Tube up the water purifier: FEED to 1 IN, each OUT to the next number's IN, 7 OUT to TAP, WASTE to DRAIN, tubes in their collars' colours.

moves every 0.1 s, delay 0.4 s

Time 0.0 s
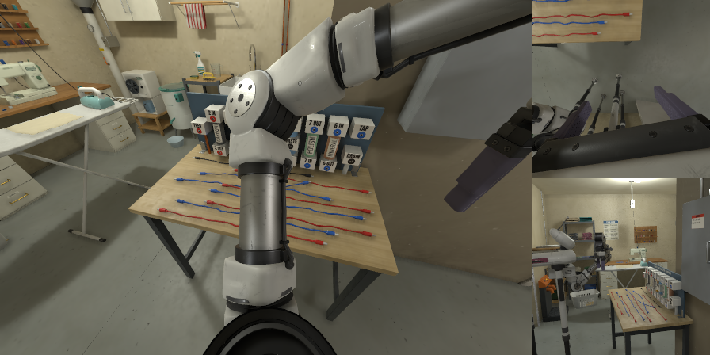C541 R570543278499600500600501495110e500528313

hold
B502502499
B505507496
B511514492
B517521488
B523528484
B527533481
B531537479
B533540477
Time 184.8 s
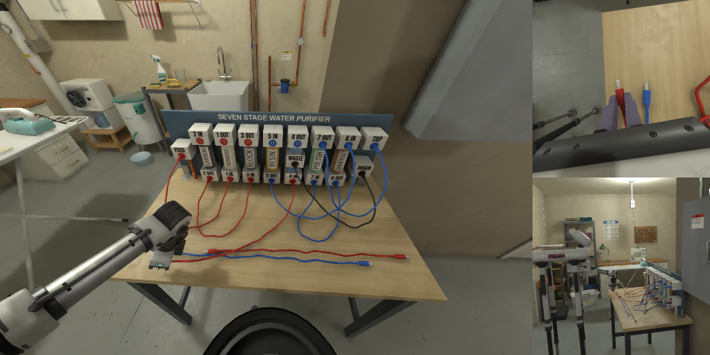C541 R423640307457590498495500600013e413571227

R525470524500520500500
R525472526500519500500
R525474527500519500500
R525475528500519500500e501490521
R525476529500519500500e502490523
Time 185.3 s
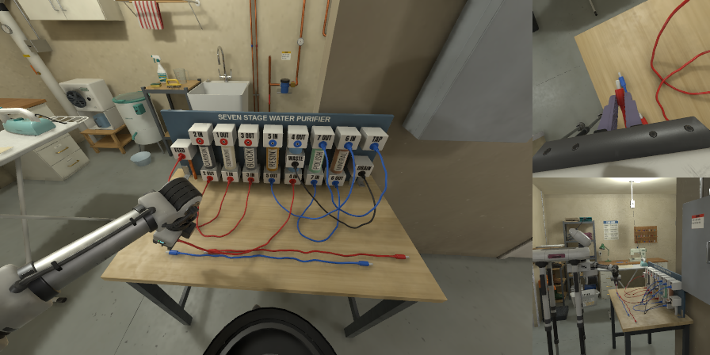C541 R434623317459590513530500596013e415562230

R526477530500520500500e502492525
R526478531500520500500e502495526
R526479531500519500500e503495527
R526480532501519500500e504496528
R527481532501520500500e504497527
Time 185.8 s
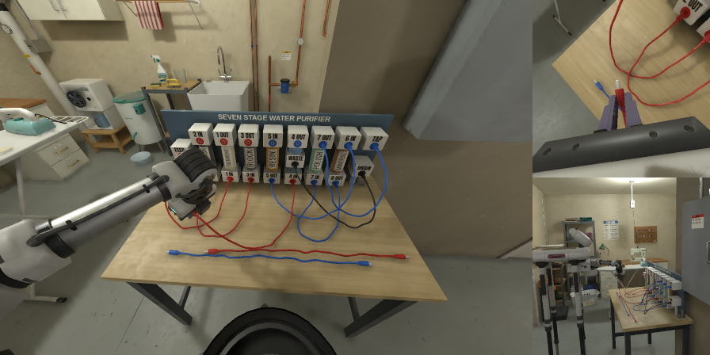C541 R447609331465590525560500580013e415557241

R526482533500520500500
R526484534500519500500
R526486535500519500500
R525488535501520500500e508502530
R524489536501520500500e510502531
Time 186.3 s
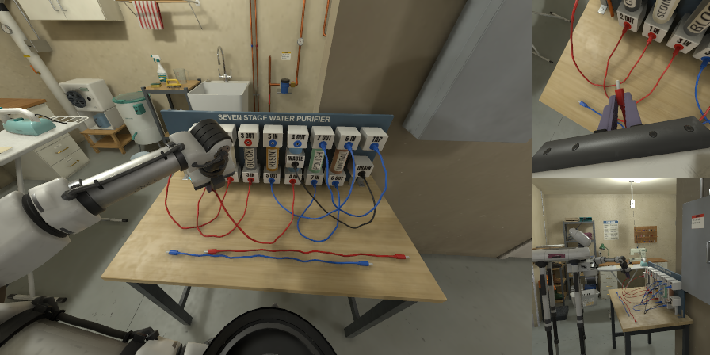C541 R461599347476590536584500555013e417554255

R523490537500519500500e511503532
R522492539500519500500e512505533
R520494540501519500500e513507532
R516497541501518500500e513509531
R512500539500514500500e514508529
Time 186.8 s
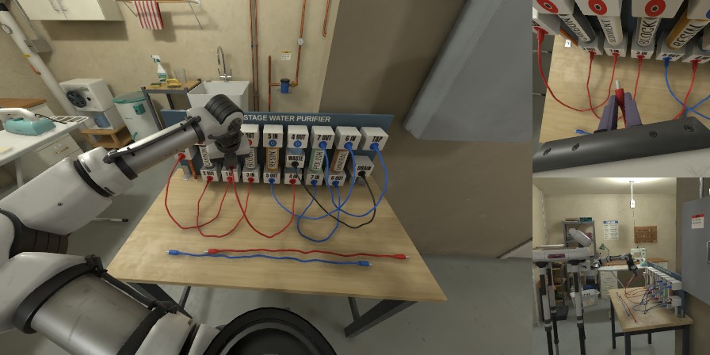C541 R472593363488590542596501526013e421555271

R507502533500507500500e513505524
R503503521
R501501510501500500500
R500500502
hold
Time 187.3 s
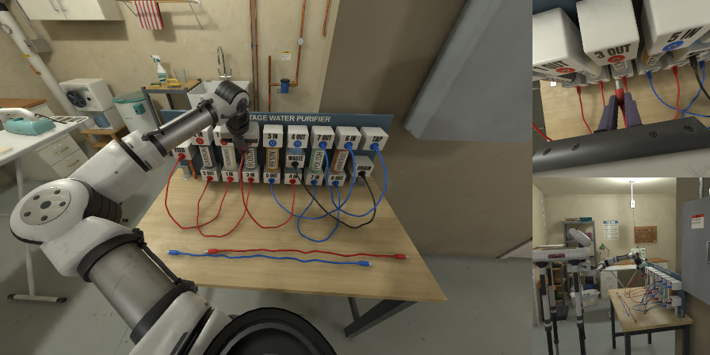C541 R482590385502590543600500494013e428558288

hold
hold
R502500504
R503500508499500499500
R503502510
R501503510
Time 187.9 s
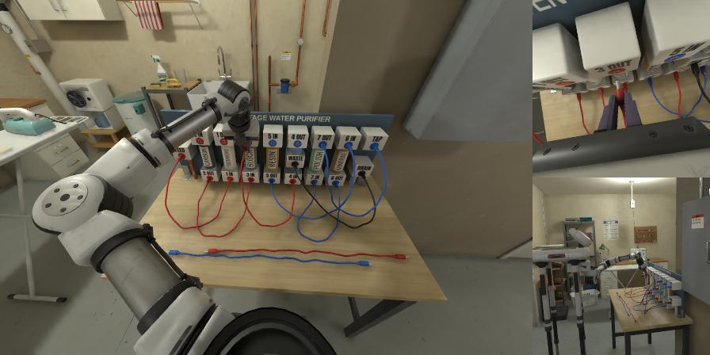C541 R483591389502590543600501493013e430559292

R501502509
R500500509
R501500510501500500500
R501500511502500500500
R501500510
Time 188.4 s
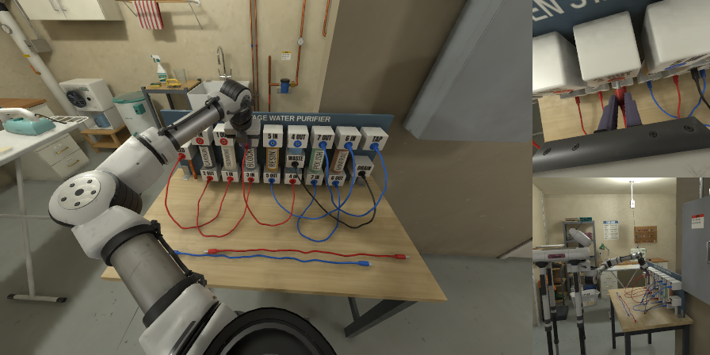C541 R484592393503590543600500493013e432560295

R501500508503500500500
R501501509
R501501510504500500500
R502501511e501499501
R502501512
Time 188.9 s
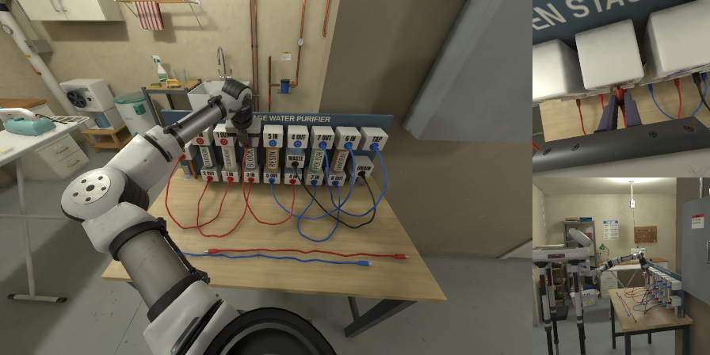C541 R484592396503591542600500493013e434560298

R502501513504500499500
R502501513505500499500
R502502512
hold
R501501507502501500500
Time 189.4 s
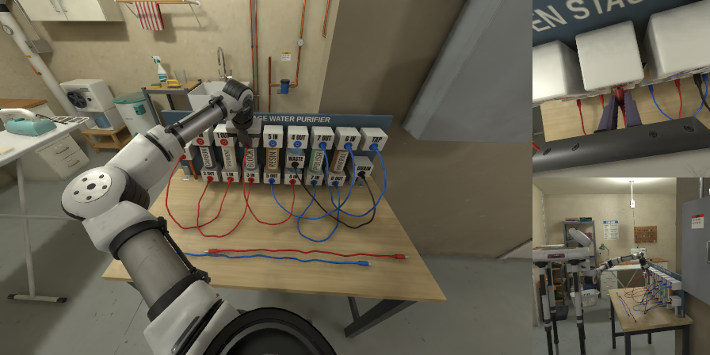C541 R484592397502590543600500494013e435560298

R501500501501501500500
R501500499500500500500
R501499497
hold
hold
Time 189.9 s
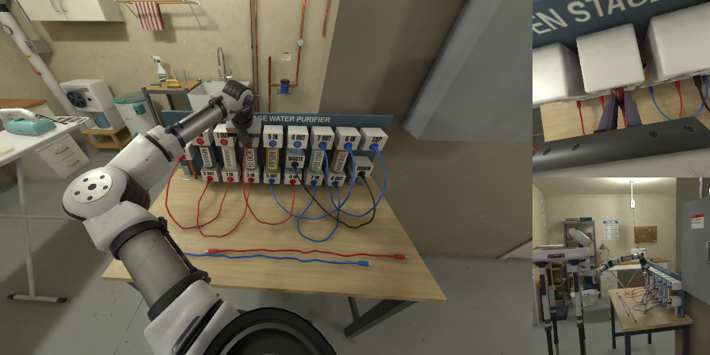C541 R484592397503590543600500494013e435560298

R500499499500500500500
hold
R500499499
hold
R500500500
hold
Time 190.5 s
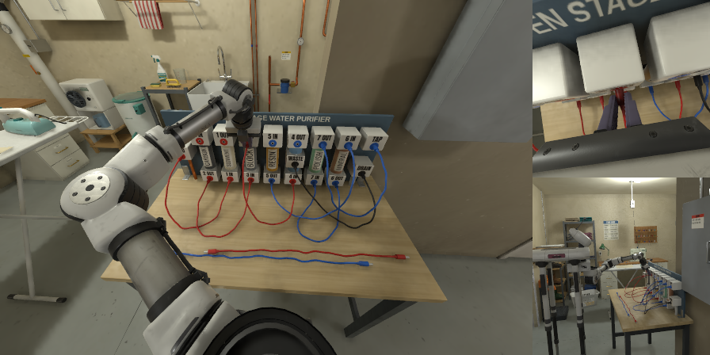C541 R484592396502590544600500494013e434560297

hold
hold
R500500500500500500510
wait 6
R500494495
R499485487499500500500
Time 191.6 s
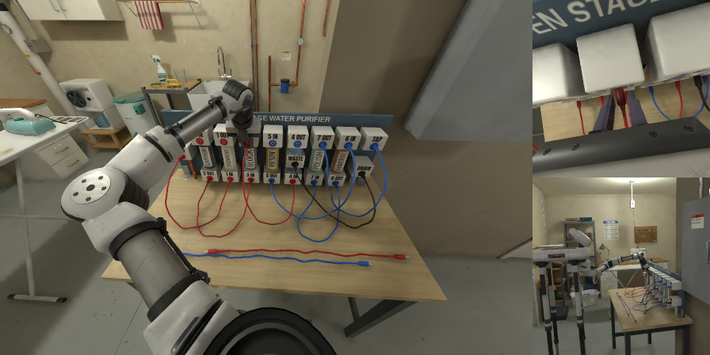C541 R484592396502590544600500494023e434560297

R495476477499496500500
R491473468499490500500e491481478
R486476462500485500500e488479471
R481484459500482500500e486483467
R477495458500480499500e485488465
R474503459499480499500e485492464
R473510460499480500500
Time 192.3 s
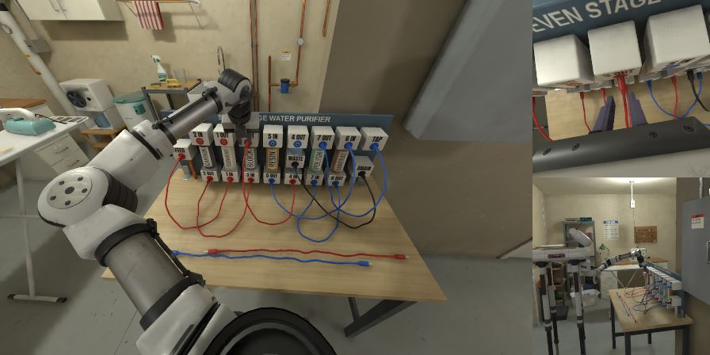C541 R482584388500590543600500500023e432555292

R472514461499480500500
R472518463499481500500
R472520464499481500500e489501467
R473523465499480500500e491500467
R473525466500480500500e492503469
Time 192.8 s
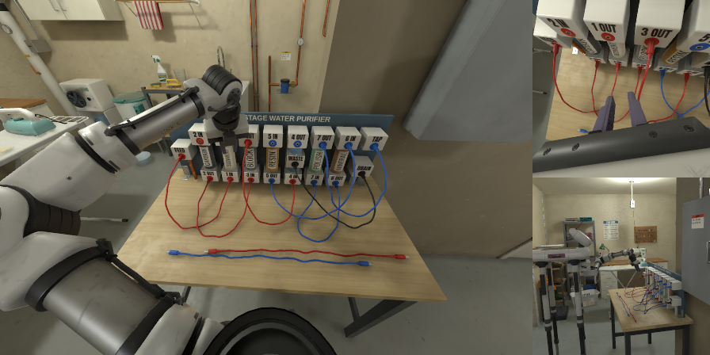C541 R471581369487590541595500530023e424549274

R473527468500480500500e493505471
R473529469499481500500
R474530470499481500500
R474531471499481500500
R475533473500480500500
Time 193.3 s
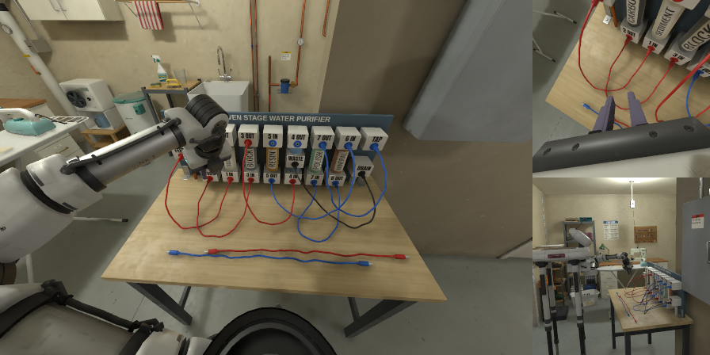C541 R456592349473590533577500564023e419551257

R475534474500480500500e497509482
R476535475500480500500e498507484
R476536476499481500500
R477537478499481500500
R478538479500481500500
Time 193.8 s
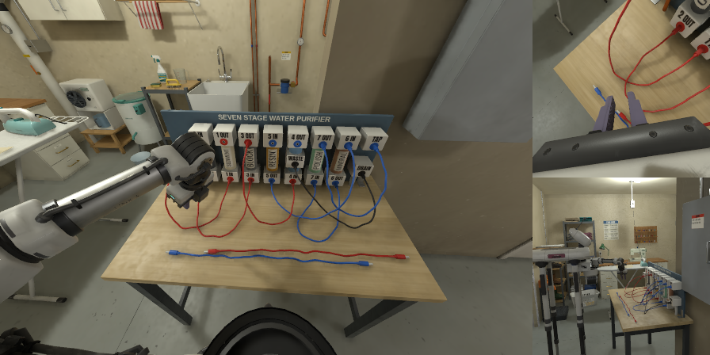C541 R442608334464591522551500586023e416556245

R482534483500483500500
R487527489500488500500e498511498
R493517495500494500500
R497507498
hold
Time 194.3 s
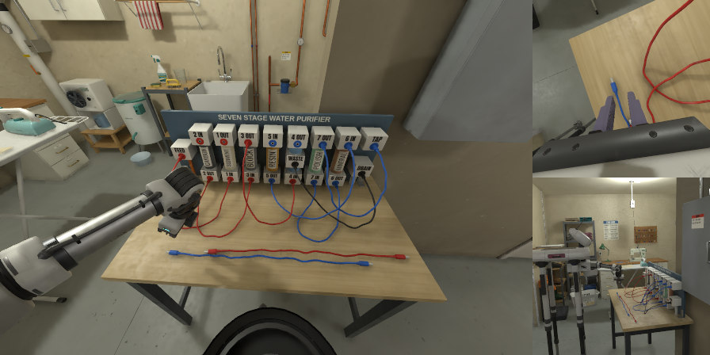C541 R430626322458591508519500598023e414562238

hold
R499501501
R496507500500501500500
R493515500500502500500
R492522499500502500500
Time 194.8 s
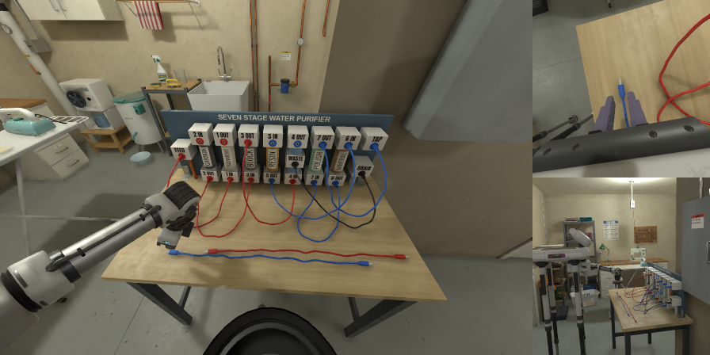C541 R427634319458591503507500600023e413566237

R494525499500503500500
R496526499e498512499
R498525500500502500500e499509503
R499521500
R500515500
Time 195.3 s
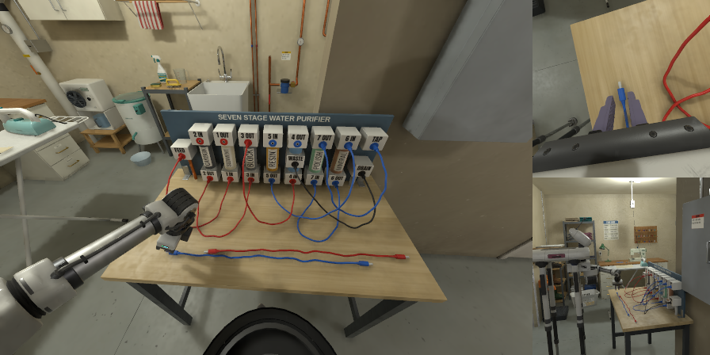C541 R424641319458591504510500600023e412569236

R500508500
hold
hold
R500502500500500500477
hold
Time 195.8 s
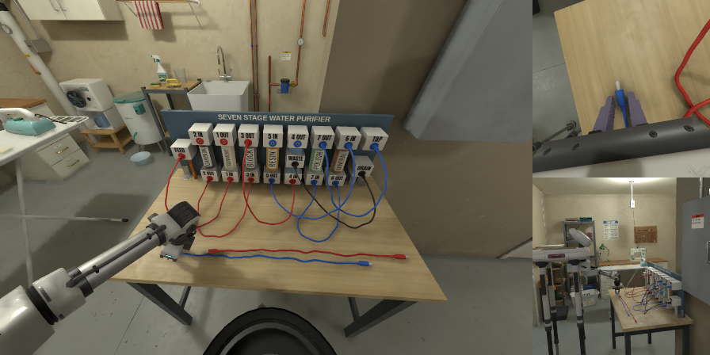C541 R423651319458591505512500599023e412574236

hold
hold
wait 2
R500500501
R503490501500502499500
R506478501500504500500
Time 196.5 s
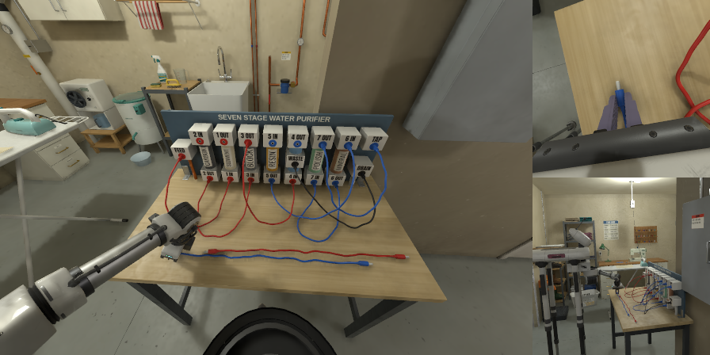C541 R423651319458590505512500599014e412574237

R513464503500510500500e503478494
R520456506500516500500e505474496
R528455510500519500500e505475500
R533459514500519500500e504479507
R536463518500519500500e503482513
R538465520500519500500e503485519
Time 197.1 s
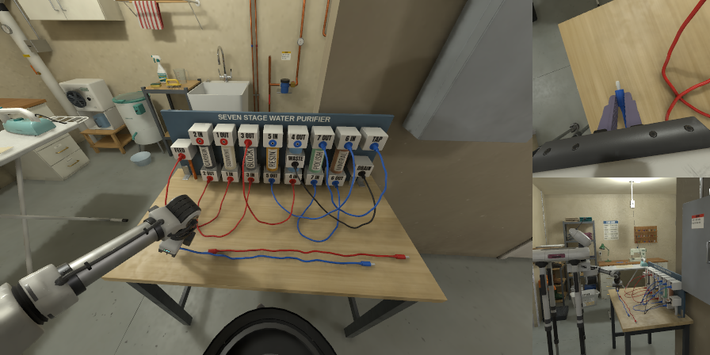C541 R427641320459591509522500598013e412570235

R539468521500519499500e504487523
R540470523500519499500e504487526
R540471524500519500500e505488529
R541472525500519500500e506489531
R542474525500519500500e507490532
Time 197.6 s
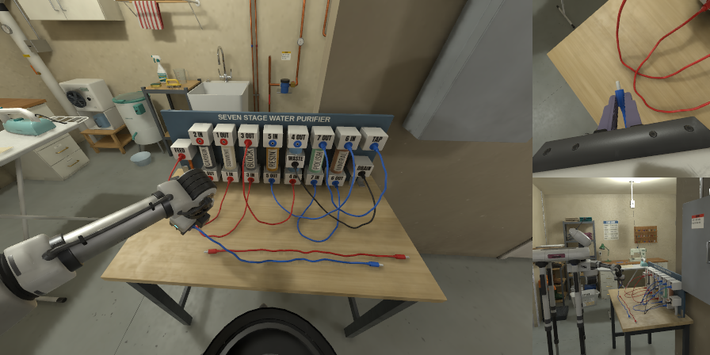C541 R445621328464590522553500585013e414559239

R543476527500519499500e509491535
R542478528500519500500e510493537
R542479530500519500500e509503541
R541481532501519500500e509514545
R540483534500519499500e512512544
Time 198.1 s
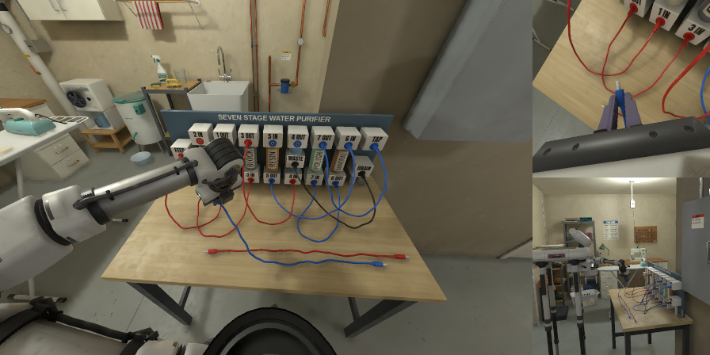C541 R466606340473591533578501562013e417553254

R539485536500519500500e516503540
R537485538501519500500e520499538
R535487540501519500500e520501536
R532489543500519499500e521503535
R527493546500518500500e522506534
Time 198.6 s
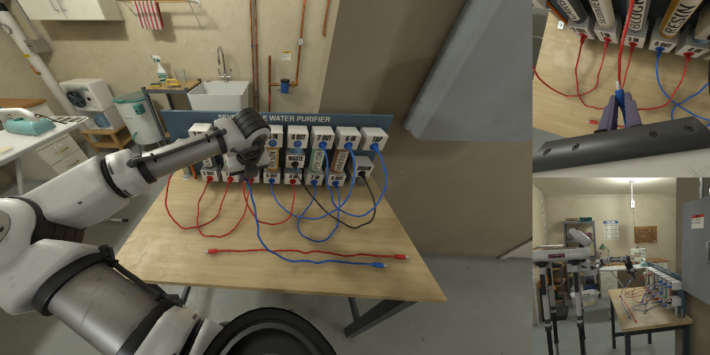C541 R487597356486591539595500533013e423555276

R522497547501516500500e522508532
R515500539501511500500e519506525
R507502529
R502502516
hold
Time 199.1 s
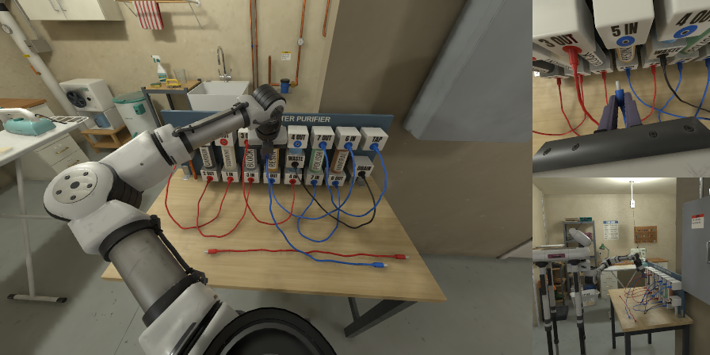C541 R503591378500591542600500500013e434555295

hold
hold
hold
hold
R502499503
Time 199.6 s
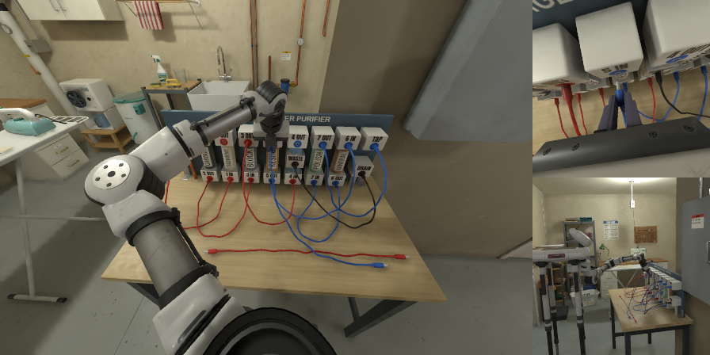C541 R506592388503591542600500493013e440557303

R504498507
R504500509
R502502509
R501502509
R501500510
R501500510501499500500
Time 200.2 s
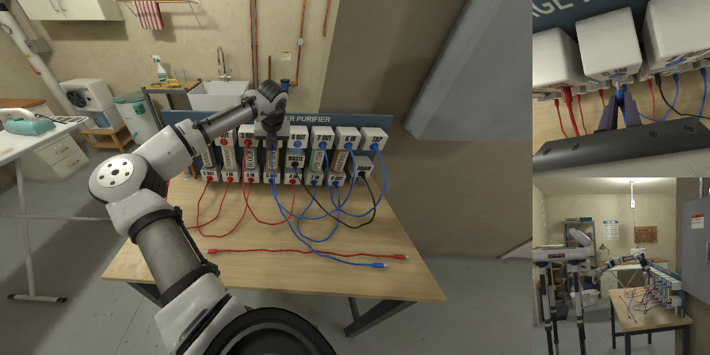C541 R507591390503591542600500494013e441557304

R500500510502499500500
R500500509
R500500509
R500500509503500500500
R500501510504500499500
